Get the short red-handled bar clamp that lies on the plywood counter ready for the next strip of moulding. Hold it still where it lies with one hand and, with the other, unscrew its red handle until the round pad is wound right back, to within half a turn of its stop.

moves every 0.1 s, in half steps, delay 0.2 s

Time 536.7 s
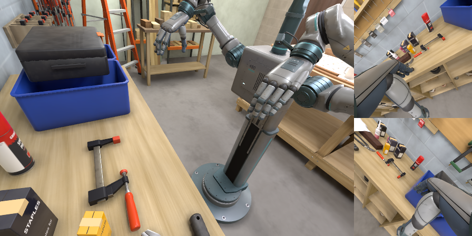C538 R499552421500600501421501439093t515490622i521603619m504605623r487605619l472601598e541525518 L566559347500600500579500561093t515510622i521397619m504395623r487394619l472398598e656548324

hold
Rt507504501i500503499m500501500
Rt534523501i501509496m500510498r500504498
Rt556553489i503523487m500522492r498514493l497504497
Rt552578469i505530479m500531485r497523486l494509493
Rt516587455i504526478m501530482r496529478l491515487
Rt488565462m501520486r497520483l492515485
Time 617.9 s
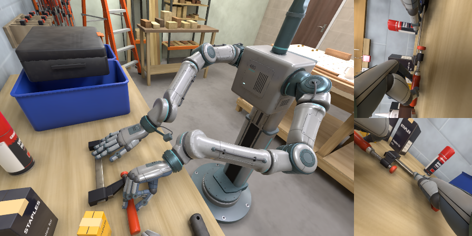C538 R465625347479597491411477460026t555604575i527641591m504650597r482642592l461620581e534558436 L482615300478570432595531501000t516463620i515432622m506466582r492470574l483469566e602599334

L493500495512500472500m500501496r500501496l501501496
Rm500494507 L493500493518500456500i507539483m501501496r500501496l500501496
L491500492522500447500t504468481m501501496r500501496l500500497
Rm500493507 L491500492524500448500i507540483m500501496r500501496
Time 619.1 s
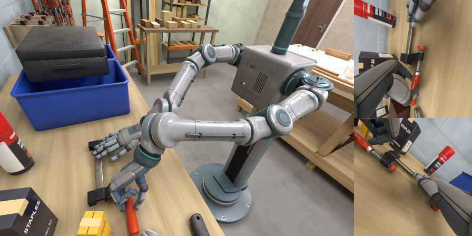C538 R464625347479597491411477460026t555604575i527641591m505650597r482642592l461620581e534558436 L481615300518585450598481502000t516464620i515428623m507468574r492472567l483469558e577575347

L507506505476500552500
L508506506477500555500t499504502i500501500m499496512r499497510l499498512
L505506506480502547500t500499500i501506499m499496510r499497509l500499511e563568490
Rm500491509 L501504506486502531500t501486495i503520496m499498505r500498504l500499506e541554504
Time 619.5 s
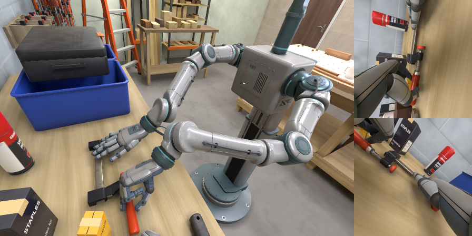C538 R464625347479597491411477460026t555604575i527641591m504649597r482642592l461620581e534558436 L482615300492578438599512504002t516464620i515427623m507468575r492472568l483469559e593589335

Lt504472486i505534490m500501497r500501496l501500498
Lt505466480i506540484m500502496r500501496l501501496
Lm500501496r500501496l501500496
L498506503500502500500i503540483m500501496r500501496l501500496
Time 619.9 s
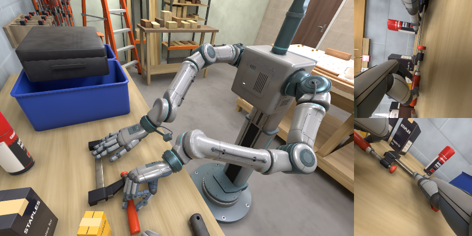C538 R464625347479597491411477460026t555604575i527641591m504649597r482642592l461620581e534558436 L482615300479570432595531502000t517463620i519431623m506466581r492470574l483469565e602599334

Rm500492509 Lt504468481m500501496r500501496l501500496
Lm500501496r500501496l501500496
Lm500501496r500501496l500500497
Rm500493508 Li507539484m500501496r500500496l500500498
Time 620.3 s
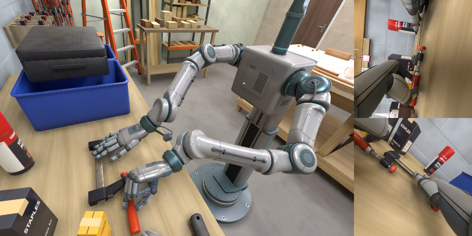C538 R464625347479597491411477460026t555604575i527641591m504649597r482642592l461620581e534558436 L482615300478570432595531502000t516462620i515431623m507467577r492471570l483469560e602599334

L497502498503500492500
L493498495510500475500m500500497r500500497
L490498493518500459500
Rm500493507 L490498490524498448500
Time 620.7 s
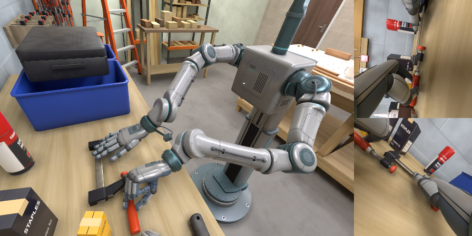C538 R465625347479597491411477460026t555604575i527641591m504649597r482642592l461620581e534558436 L482615300482573434596526502000t516462620i515431622m507468572r492472566l483469557e601599334

Rm500494507 L491498492523498445500
Rm500493507 L493500493518500456500
Rm499493508 L495502494516500467500t503471484i506536486m500500499
L499502494509500480500t502486494i503517496r500500499
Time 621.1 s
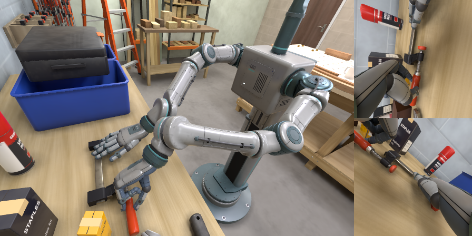C538 R464625347479597491411477460027t555604575i527641591m505650597r482642592l461620581e534558436 L481614300511584447599489503000t516462620i515432622m507468571r492472565l483469557e586584339

L501506496504500491500t500501500i500499500m500500501r500500501
Rm499494507 L502506497497500505500t500502500i499499500m500500501r499500500
Rm499493508 L504506498492500519500t500501500r500500499
Rm499492508 L506506499489500526500r500500499
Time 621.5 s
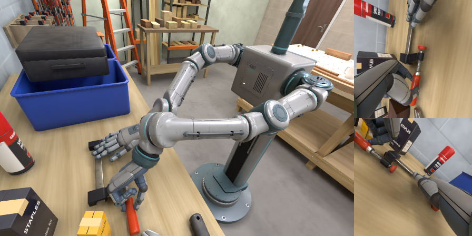C538 R464625347479597491411477460027t555604575i527641591m504650597r482642592l461620581e534558436 L481614300521585452597477502000t516463620i515429623m507468571r492472566l483469557e575573349

Rm499491509 L504506501484500537500
L505506503478500550500
Rm500493507 L507506505476502552500i500503500
L505506506480502547500t499501500i501500500m500499504r500499503l500500503e565566487
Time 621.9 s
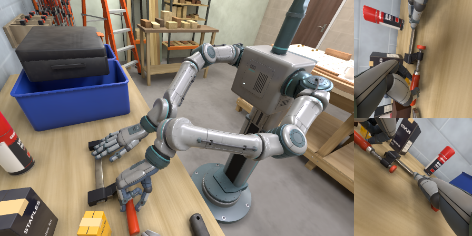C538 R464625347479597491411477460026t555604575i527641591m504649597r482642592l461620581e534558436 L481615300501582442600501504002t516465620i515428623m507468571r492472566l483469557e588585338

L503504507486502534500t501490496i503517497m500497514r499497510l499499512e539554503
Rm500493508 L501502503t503475488i505533490m500498509r499498506l500500508
Lt505467481i507542483m500499501r500499499l501500502
Lm500501496r500501496l501500496
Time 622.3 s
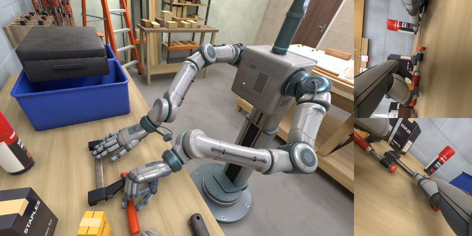C538 R464625347479597491411477460026t555604575i527641591m504650597r482642592l461620581e534558436 L482615300478571433595530501000t516463619i515430623m507467579r492470572l483469564e601599334

L497502498505500489500t504467481m500501496r500501496l501500496
L493498495512498472500m500501496r500501496l501500496
L491498492518498456500m500501496r500501496l501500496
L490498490522500447500m500501496r500501496
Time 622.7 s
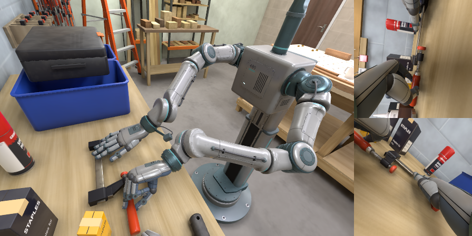C538 R465625347479597491411477460026t555604575i527641591m504650597r482642592l461620581e534558436 L482615300483574435597525502000t517461620i515431622m507467577r492471570l483469561e601598334

L491500492524500448500m500501496r500500496
L493502493520500458500
L496504492516500467500t503474485i506533488m500500498
L499504494508500481500t501490496i502513498m500500501r500501500
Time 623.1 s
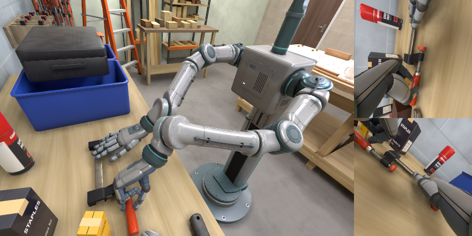C538 R464625347479597491411477460027t555604575i527641591m505650597r482642592l461620581e534558436 L481614300512584447599488503000t517461620i515431623m507468572r492472566l483469557e585583339

L502506497t500501500i500499500m500500502r500500501
Lt500502500i500499500
L501508496
hold
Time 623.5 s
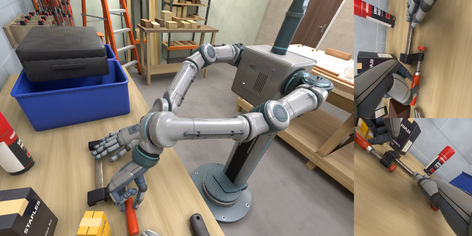C538 R464625347479597491411477460027t555604575i527641591m505650597r482642592l461620581e534558436 L481614300521585452597477502000t516462620i514428623m507468573r492472566l484469557e575573349

hold
L500504500495500511500
L502504501490500522500t499503501i501502500m499496513r499497511l499499513
L506504499488500528500t499497500i501506500m499497511r499498508l499499511
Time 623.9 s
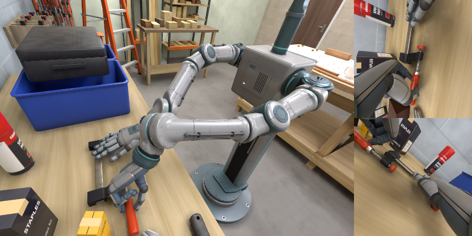C538 R464625347479597491411477460027t555604575i527641591m505650597r482642592l461620581e534558436 L481615300520585451597478502001t516463620i514427623m507468573r492472567l484469557e575573349

L506504502483500539500t500492498i502512499m500499504r500499501l500499505
L507504507476500552500m500501496r500501496l501500497
L507504507478502553500t500493498
L504504508482504544500t500492497i501511498m500501496r500501496l501500496e558566494
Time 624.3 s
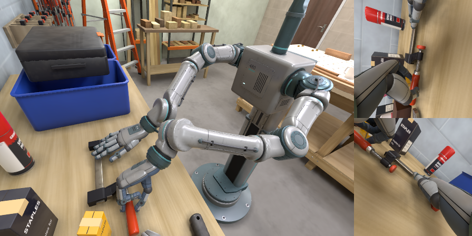C538 R464625347479597491411477460027t555604575i527641591m504650597r482642592l461620581e534558436 L481615300499581441600504504001t516463620i515429623m507466582r492470574l483468566e589586337

L501504506489502526500t502480491i503524494m500501496r500501496e530550506
Rm500492508 L499502502496500509500t504467481i506537486r500501496
Lt506464478i507541483m500501496r500501496l500500498
L496502499499502497500t505464478m500500496r500500496l500500498
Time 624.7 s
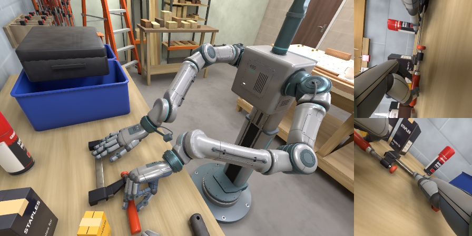C538 R465625347479597491411477460026t555604575i527641591m504650597r482642592l461620581e534558436 L482615300479571433595531502000t516463620i515430623m507467576r492471570l483469561e602599334

Rm501493508 L494500498507502483500r500500496l500500498
Rm501492508 L492498497514500466500m500500497
L489496495520500453500r500500497l501500499
Rm500492508 L488496492525500447500
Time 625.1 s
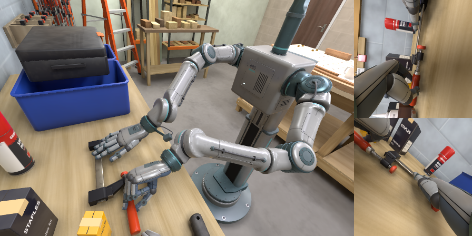C538 R465625347479597491411477460026t555604575i527641591m504650597r482642592l461620581e534558436 L482615300485574435597523503000t517463620i515431623m507467572r492472566l483469558e600598334

L492498494521500452500
Rm500493508 L493500495517500461500t503469482i506535487m500500499r500500498
L495500497512500472500t501480491i503522494
L499504497506500485500t500495498i501505499r500500499
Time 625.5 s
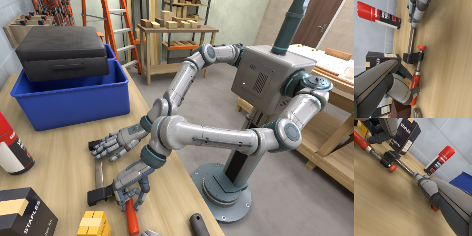C538 R464625347479597491411477460026t555604575i527641591m505650597r482642592l461620581e534558436 L481615300513584448599486503000t517462620i515431623m507468571r492472565l483469557e584582340

L499506497500500500500t500502500i501498500m500500501r500500501
L502508497494500513500t500503500
L504508498490500522500
L506506499487500530500
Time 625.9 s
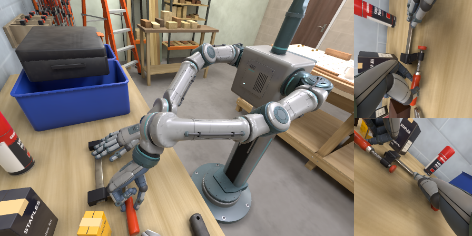C538 R464625347479597491411477460027t555604575i527641591m505650597r482642592l461620581e534558436 L481614300519585451598479502001t517464621i515429623m507468570r492472565l483469557e576574348

Rm500492509 L508506503482500544500t499502501i499497500m500500504r500499503l500500503
L508506506478502553500t499499500i500503500m499496515r499497512l499499513
L508506506478502550500t499493498i501509499m499498511r499498508l499499510
Rm500492508 L504506505480502542500t500486495i502518497m500499503r499499501l500500504e554562496
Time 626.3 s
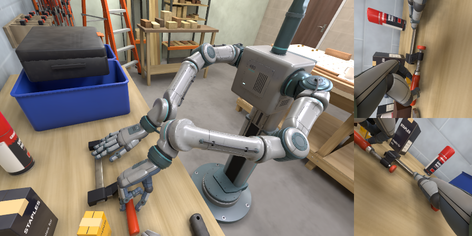C538 R464625347479597491411477460027t555604575i527641591m505650597r482642592l461620581e534558436 L481615300497580441600506504004t517466621i515426623m507468573r492471567l483469558e590587336

Rm500493507 L501506503490502525500t503476489i504529492m500501496r500501496l501500497
L499504502496500509500t505467480i506540484r500501496
Rm500493508 L497502501499500502500m500501496r500501496l501500496
L497502501502500494500t505467480i506540483m500501496r500501496l501500496
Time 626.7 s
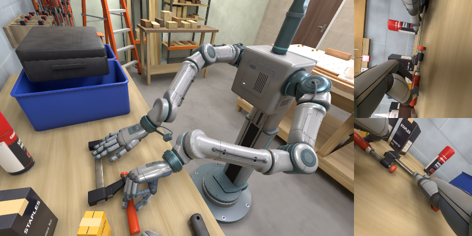C538 R464625347479597491411477460026t555604575i527641591m504649597r482642592l461620581e534558436 L482615300478570433595531501000t516462620i516430623m507466579r492470572l483469564e602599334

L495500497508500478500m500501496r500501496
Rm500493508 L492500494516500463500m500501496r500501496l501500497
L490498493522500450500m500501496r500500496
Rm500492508 L490500490523500445500
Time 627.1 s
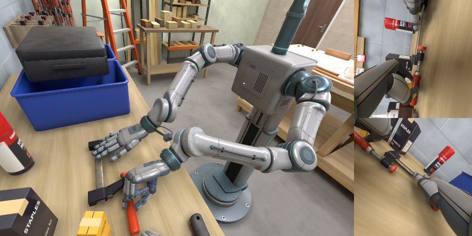C538 R465625347479597491411477460027t555604575i527641591m504650597r482642592l461620581e534558436 L482615300486575435598521503000t516461620i516431623m507467575r492471568l483469559e600597334

L491502492520500453500m500500497r500500497l500500499
Rm500492508 L495504494518500464500
L498504496513500475500t502481491i503524494m500500499r500500499
L501506496t500498500i500502500m500500501r500500501
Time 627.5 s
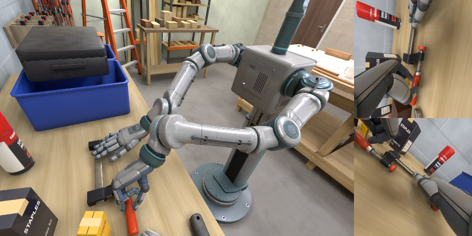C538 R464625347479597491411477460027t555604575i527641591m505650597r482642592l461620581e534558436 L481614300514584448599485503000t516460620i515430623m507468571r492472565l483469557e583581341

L501508496499498502500t500502500i500498500
L502508497493498514500
L504508498489500524500m500500501l500500501
Rm499493508 L506508499484502533500
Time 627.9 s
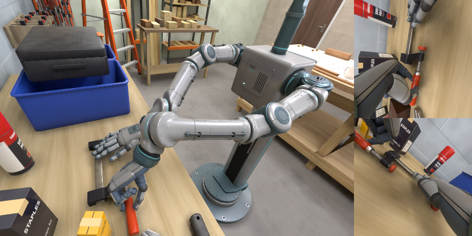C538 R464625347479597491411477460026t555604575i527641591m505650597r482642592l461620581e534558436 L481614300519585451598480503000t516462620i515428623m507468571r492472566l483469557e576574348

L508506503478500546500i501502500
L508506506478500553500t499503501i500501500m499496515r499497512l499499513
L505506506479502551500t500499500i501506500m500497513r499498509l500499511e572570480
L504504505483502539500t501489497i502516498m500498507r499498504l500499507e549564500
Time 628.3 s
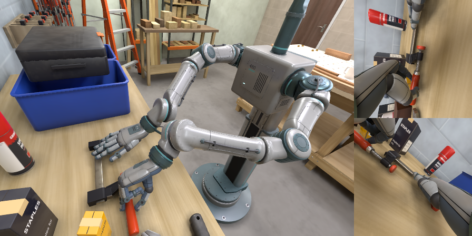C538 R464625347479597491411477460027t555604575i527641591m504650597r482642592l461620581e534558436 L481615300496579439600508504001t516463620i515426623m507468572r492472567l483469558e591587336

Rm500492508 L502502504491502520500t503476489i504530492m500500497r500501496l501500498
Lt505467480i506541484m500502496l501501496
Lm500501496r500501496l501500496
Lt505467479i507541483m500501496r500501496l501500496
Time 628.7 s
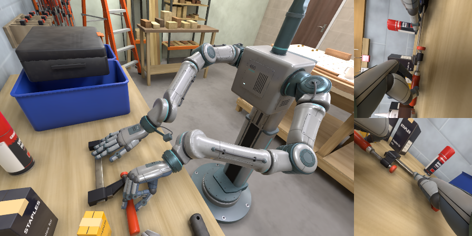C538 R464625347479597491411477460026t555604575i527641591m504650597r482642592l461620581e534558436 L482615300478571432595530501000t516461620i515430623m506466581r491470573l483469565e602599334

Rm500492509 Lt504467480m500501496r500501496l501500496
L497502501m500501496r500501496l501500496
Lm500501496r500501496
Rm500492508 Lm500501496r500500496l500500498
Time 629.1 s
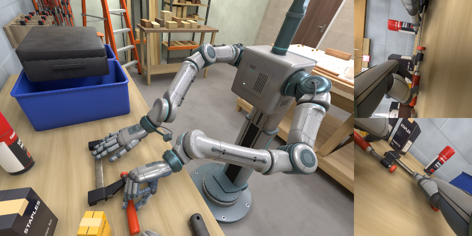C538 R464625347479597491411477460026t555604575i527641591m504650597r482642592l461620581e534558436 L482615300478570432595531501000t517461620i515430623m507467577r492471569l483469560e602599334

L497500498502500494500
L495498497510500478500m500500497r500500497
L492496494517500461500
Rm500492509 L491496492521500449500
L491498492523498445500
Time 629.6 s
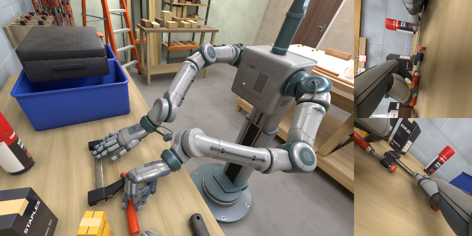C538 R464625347479597491411477460026t555604575i527641591m504649597r482642592l461620581e534558436 L482615300484574435597524502000t517461620i515430623m507468572r492472565l483469557e599597334

Rm500492509 L493500493521498456500
L495502494517500465500t503469481i507539484m500500499
L499502494510500478500t501484493i503520496
L501506496502500489500t500501500i500499500m500500501r500500501
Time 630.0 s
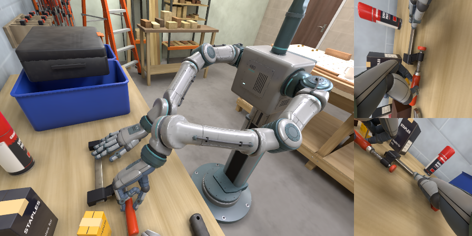C538 R464625347479597491411477460027t555604575i527641591m505650597r482642592l461620581e534558436 L481614300513584448599487503000t517460620i515430623m507468571r492472565l483469557e582580341

L501506496498500503500t500502500i500498500m500500501r500500501
L504506498493500517500t500502500r500500499
Rm499492508 L506506499489500524500r500500499
L506506499483500535500
